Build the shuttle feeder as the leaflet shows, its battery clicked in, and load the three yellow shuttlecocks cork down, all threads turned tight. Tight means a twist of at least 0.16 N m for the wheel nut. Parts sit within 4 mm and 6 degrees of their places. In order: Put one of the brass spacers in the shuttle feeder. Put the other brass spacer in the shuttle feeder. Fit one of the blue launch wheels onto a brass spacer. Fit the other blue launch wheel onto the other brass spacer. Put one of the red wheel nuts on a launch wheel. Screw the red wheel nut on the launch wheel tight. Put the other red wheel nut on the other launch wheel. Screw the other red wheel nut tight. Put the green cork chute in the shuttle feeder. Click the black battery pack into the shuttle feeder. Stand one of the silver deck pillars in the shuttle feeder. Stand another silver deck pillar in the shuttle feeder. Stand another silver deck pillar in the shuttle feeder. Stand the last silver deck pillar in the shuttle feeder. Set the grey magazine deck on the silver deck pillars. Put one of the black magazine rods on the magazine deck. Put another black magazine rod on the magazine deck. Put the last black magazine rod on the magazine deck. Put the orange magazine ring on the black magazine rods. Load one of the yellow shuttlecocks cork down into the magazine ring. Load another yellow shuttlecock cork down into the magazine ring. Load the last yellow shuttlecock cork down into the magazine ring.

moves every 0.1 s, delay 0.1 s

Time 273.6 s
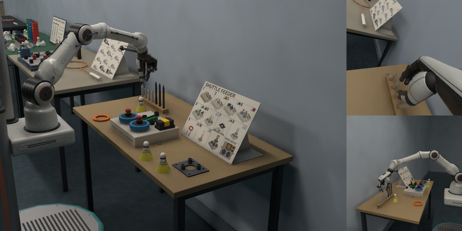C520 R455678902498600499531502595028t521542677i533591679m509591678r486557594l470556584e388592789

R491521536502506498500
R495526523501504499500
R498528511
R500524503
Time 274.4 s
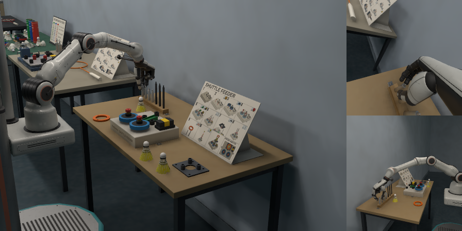C520 R452694913499600499537501593028t521542677i533591679m509591678r486557594l470556584e388603798

hold
hold
R500499499
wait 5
R501498498
R501497498
hold
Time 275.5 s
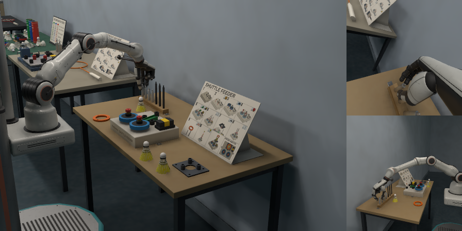C520 R452694913499600500537501593028t521542677i533591679m509591678r486557594l470556584e389603798

hold
hold
R499500498t500506500i500493500m500495500
hold
R500500499t500506500i500493499m500494500
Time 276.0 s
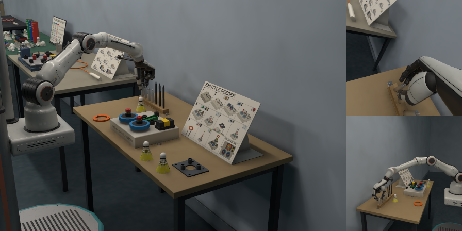C520 R452694913499600500537501593019t522546677i533586679m509587678r486557594l470556584e388603798

Rt500505500i500493499m500495500
Rt500505500i500494500m500495500
Rt500505500i500495500m500494500
Rt500501500i500500499m500494500
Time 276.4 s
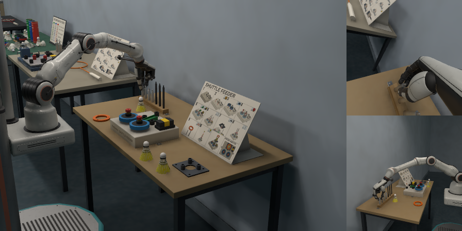C520 R452694913499600500537501593008t521551677i534580679m509581678r486557594l470556584e389603798

Ri500500499m500494499
Rt500506498i500496499m500499499
Rt501511497i499494499m500499498r500500496l501500497
R500498498t500509498i499496500m500500499
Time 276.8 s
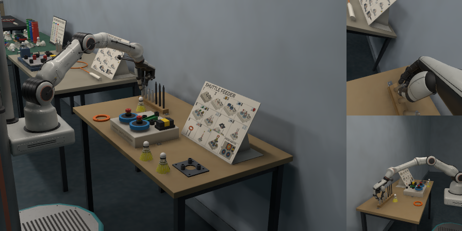C520 R452694913499600500537501593006t521551677i534579678m509579678r486557593l470556584e389603798

R500495498i499496499m500497498r500500496l501501496
R500491499i499495498r500500496l501501496
R499485499t501508497r500500496
R499479498r500501496l500501497
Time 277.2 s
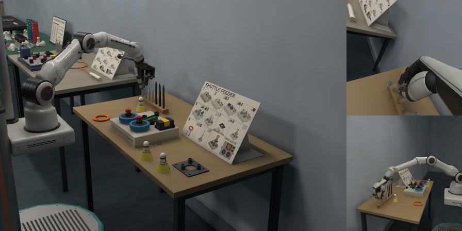C520 R452691913500600500537500593006t521552677i534579678m509580678r486557587l470557578e388602797

R500472498r500501496l500501497
R501467497
R501461493501500500500r499501497l500501497
R501455489
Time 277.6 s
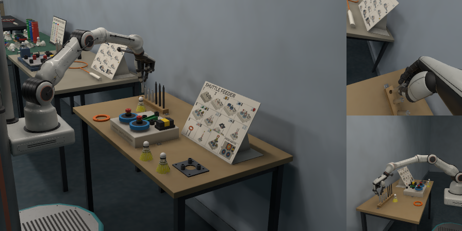C520 R453678912500600501537500593006t521552676i534579678m509579678r486558583l470558575e387597795

R503452481t502508498r499502498l500501498
R505456473t502509498i499494499r500502498
R508464463500500500500t502510497i499494498m499496498r500502498l500500499
R509473456t502511497i498493498r500502498l500500499
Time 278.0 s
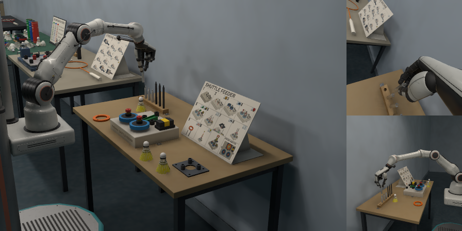C520 R455661904500600502537498593006t521552677i534579679m509579678r486560581l469559573e385590789

R511483451
R511492448
R512499445
R512502445
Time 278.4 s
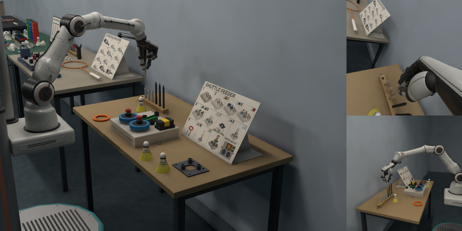C520 R460655880501600502537498593005t521553677i534579679m508579677r486561580l469559572e381575772

R512504445
R512504444
R512504445500500500500
R512505445
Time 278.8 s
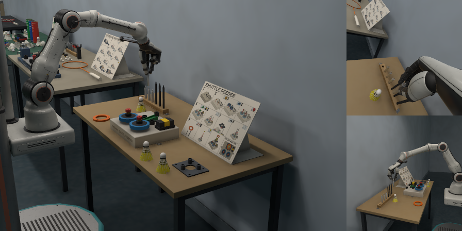C520 R466656857501600503537497593005t521553677i534579679m508579677r486561580l469559572e378569760

R512505445
R512504446
R512504445
R511505444499500501500
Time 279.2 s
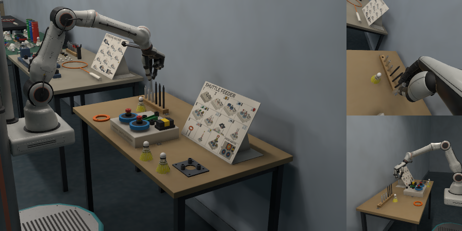C520 R471658834501600503537496593005t521553677i534579679m508579677r486561580l469559572e376566751

R512507445t502510497i498492497m500497499
R512509447
R511514450
R509518455500500500500
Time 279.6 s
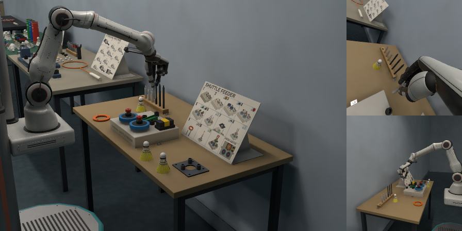C520 R476661814501600504537496593005t521553677i534579678m508579677r486561580l469559572e375565746

R506522466
R504522477
R502518489
R501512495
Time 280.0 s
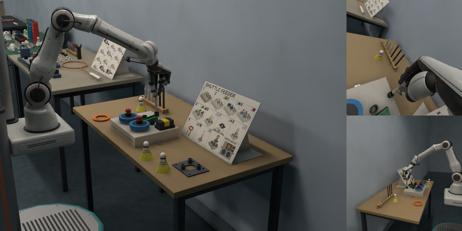C520 R479670801501600504537496593005t521553677i534579678m508579677r486561580l469559572e378566743

R499505499
hold
hold
hold
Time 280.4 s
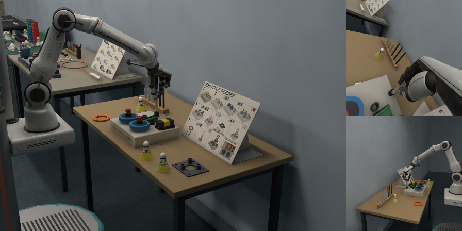C520 R479673800501600504537496593005t521553677i534579678m508579677r486561580l469559572e380566743

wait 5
R499499500
Ri498492497m500498500
hold
hold
R499500500
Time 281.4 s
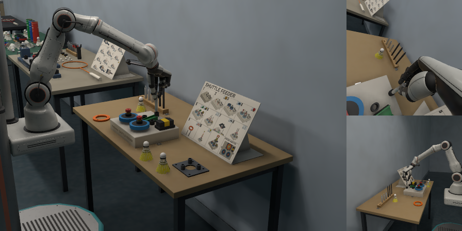C520 R479673801501600504537496593005t521553677i534579678m508579678r486561580l469559572e380566743

R499501501
R499503501
R499503501
R499504500
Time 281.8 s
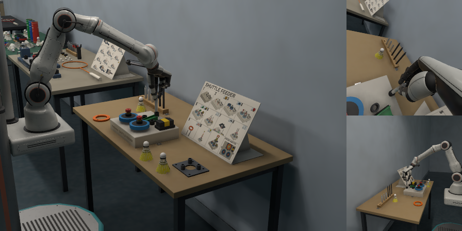C520 R479674801501600504537496593005t521553677i534579678m508579678r486561580l469559572e380567744

R499504499
R499504499
R499505499
hold
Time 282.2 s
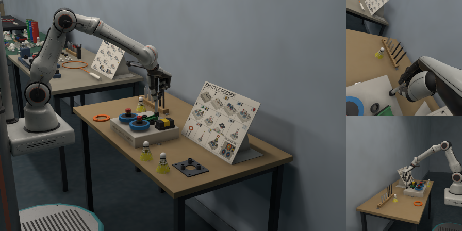C520 R479675801501600504537496593005t521553676i533579678m508579678r486561580l469559572e381567744

hold
hold
R499503500
R499501500
R498499499t503509498
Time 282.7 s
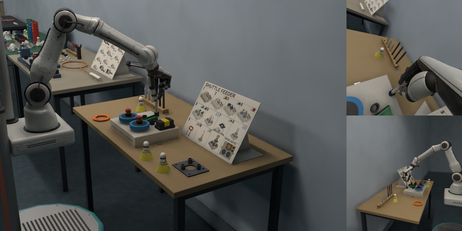C520 R479675801501600504537496593005t521553676i533579678m508579678r486561580l469559572e381567744

R498497499
R499495499
R500495500
R499496500
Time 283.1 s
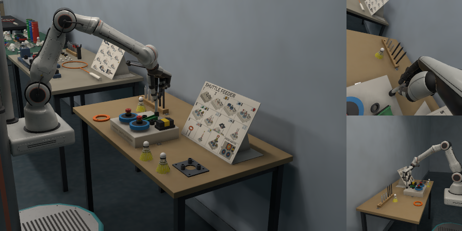C520 R479674801501600504537496593005t521552677i533579678m508579678r486561580l469559572e380567744

hold
hold
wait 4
R500500498
hold
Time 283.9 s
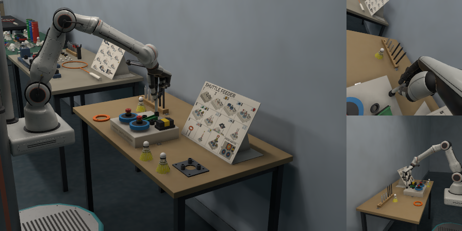C520 R479674801501600504537496593005t521552677i533579678m508579678r486561580l469559572e380567744

R500501498
R500501498
R500503498
R499504499
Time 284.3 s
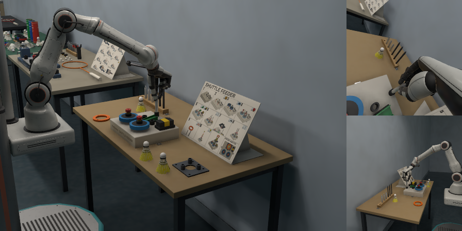C520 R479675801501600504537496593005t521552677i533579678m508579678r486561580l469559572e381567743

R499505500
R499503500
hold
hold
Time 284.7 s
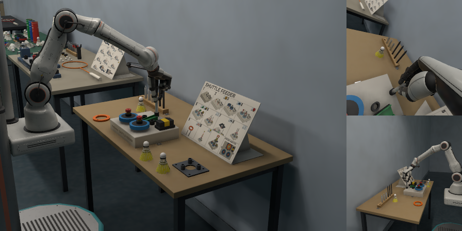C520 R479677801501600504537496593005t521552677i533579678m508579678r486561580l469559572e382567744

hold
R499502499
R499505499501500499500
R498508499
R498508498501500499500
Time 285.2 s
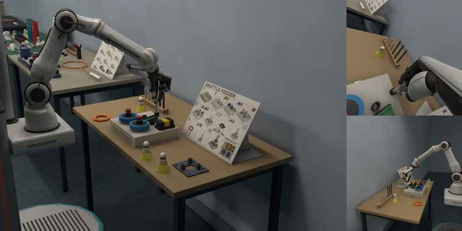C520 R479679800502600504537495593005t521552677i533579678m508579678r486561580l469559572e382568744

R499507499
R499504499
hold
hold
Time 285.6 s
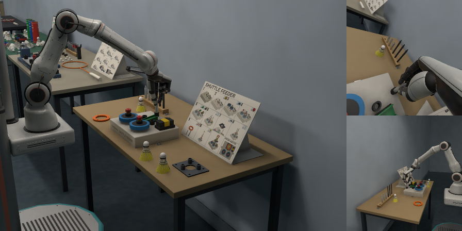C520 R479681800502600505537494593005t521553677i533579678m508579678r486561580l469559572e383568744

hold
R499501500t501505499i499496499m500499500
R499500500t500499500i500499500m500499500
R499499499i500501500m500501500
Rt500498500i500502500m500502500
Rt500498500i500503500m500503500
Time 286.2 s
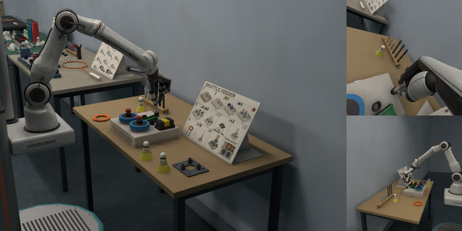C520 R479680800502600505537495593008t521551677i534580679m508580678r486561580l469559572e382568744

Rt500497500i500503500m500503500
Rt500493500i500508500m500508500r500497504l501498503
Rt501493500i500508500m500509500r500496505l501497505
Rm500506500r500498509l501497508
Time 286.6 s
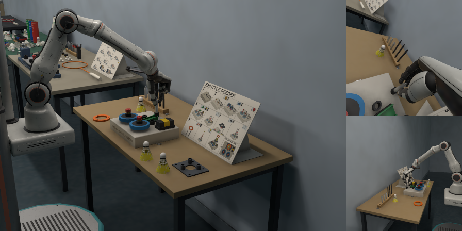C520 R479681800502600505537495593019t521546677i534586678m508586678r486559582l469558574e383568744

R499494500r500499506l501499504
R499488500t500500499l500500502
R498478501t500499499i500501499m500501499r500500503l500500502
R496473505t500499500r500500503l501499504
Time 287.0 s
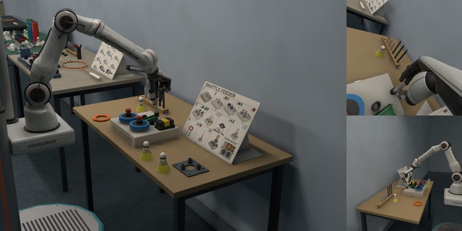C520 R479677800502600505537495593026t522543677i534590679m509590678r486557589l469556580e380567743

R490472514i500501500r500500503
R483476525499500500500r500500503l501500503
R476486535
R472495542
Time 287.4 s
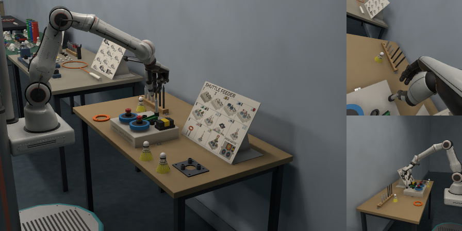C520 R474667808502600504537495593028t521541677i534591678m509591678r486557593l470555584e373564745

R472501545499500501500
R474504546
R477505548
R480506550
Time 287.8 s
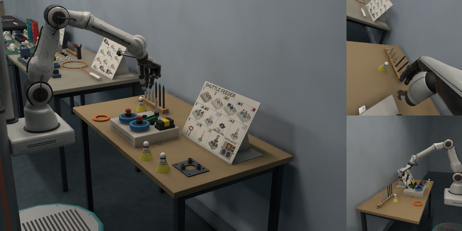C520 R462668828501600502537498593028t521541677i534591678m509591678r486557594l470555585e370564750

R485506552
R490506552500500500500
R494505553
R496505554501499500500
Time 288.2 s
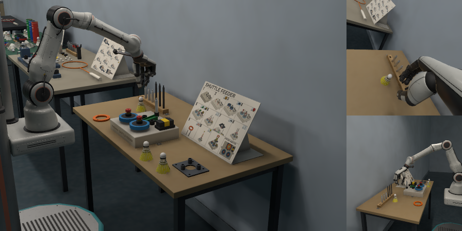C520 R456671851501600501537499593028t521541677i534591678m509591678r486557594l470555585e375568760

R499505553
R501505553501500500500
R503505553
R504507553
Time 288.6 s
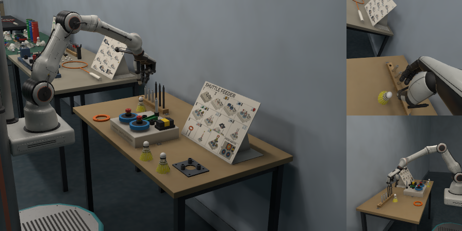C520 R456673872500600500536500593028t521541677i534591678m509591678r486557594l470555585e380574770

R504511552501500500500
R504515549
R504520540
R503526530
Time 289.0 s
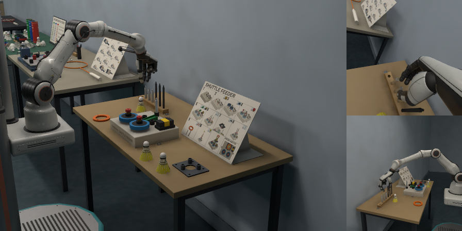C520 R457679897499600499536502593028t521541677i534591678m509591678r486557594l470555585e388591788

R502528517
R502527506
R502521500
R501514498
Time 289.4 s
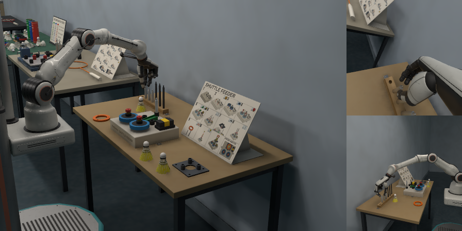C520 R457689904499600499536501593028t521541677i534591678m509591678r486557594l470555585e390597792

R501505498
R501501498
R500499498500500500500
hold
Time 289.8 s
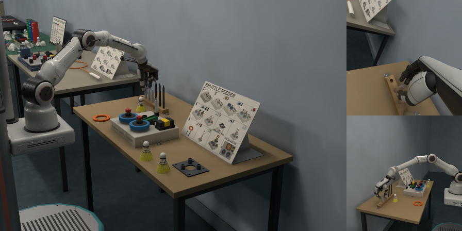C520 R458693904500600500536500593028t521541677i534591678m509591678r486557594l470555585e390598793

R500499499
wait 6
R500498498
hold
hold
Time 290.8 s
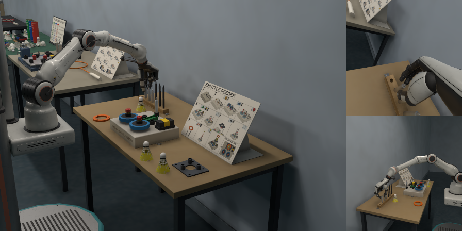C520 R458693904500600500536500593028t521541677i534591678m509591678r486557594l470555585e390598793

hold
R500500498t500504500i500496500m500498501
R499501498t500506500i500494500m500496501
Rt500506500i500494500m500495500
Rt500505500i500494500m500494500
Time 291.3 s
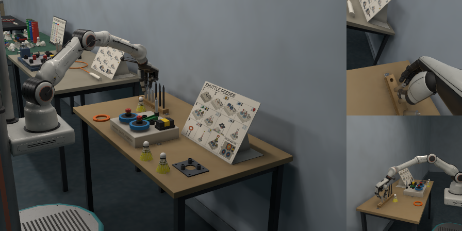C520 R458694904500600500536500593019t522547677i534586678m509587678r486557594l470555585e390598793

Rt500505500i500494500m500494500
Rt500505500i500494500m500495500
Rt500505500i500494500m500494500
Rt500501500i500493500m500494500
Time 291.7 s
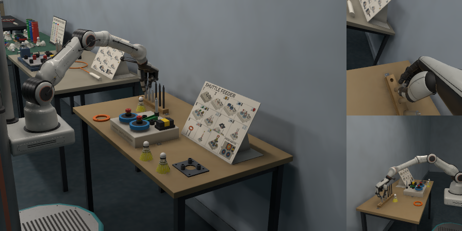C520 R458694904500600500536500593008t522551677i534579679m509581679r486557594l470555585e390598793

Rt500503499i499497499m500499499
Rt500507497i499498498m500499498r500500499l500500499
Rt501513496i499498498m500498498r500500496l501500496
Ri499495498m500495498
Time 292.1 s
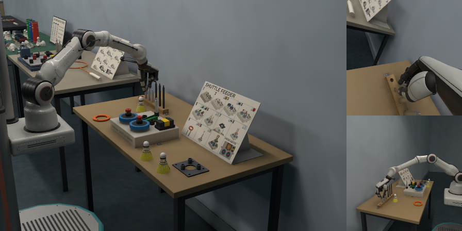C520 R458694904500600500536500593006t521553676i534578678m509581678r486557592l470555583e390598793

R500496499r500500496l501501496
R500493499m500494497r500500496l501501496
R500488499r500500496
R500483499r500501496l500501497
